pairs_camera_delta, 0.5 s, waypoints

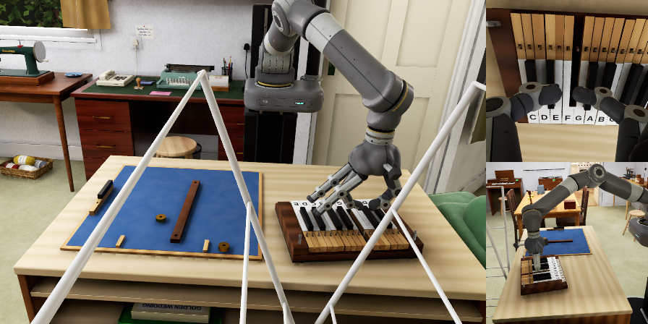R 296 111 947, -4 91 42, -100 0 -10, 13, tips 0 -19 158, 30 125 156, 0 17 160, -30 125 157. Base. Camera 570, 3 -91 -42

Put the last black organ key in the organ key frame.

position x=-189 y=-20 z=+28 rotation rx=+0.2 ry=+1.5 rz=+1.4 grip=+1 thumb thumb_x=+0 thumb_y=+0 thumb_z=+0 index index_x=+0 index_y=+0 index_z=+0 middle middle_x=+0 middle_y=+0 middle_z=+0 ring ring_x=+0 ring_y=+0 ring_z=+0 | base forward=+0 left=+0 turn_left=+0.0
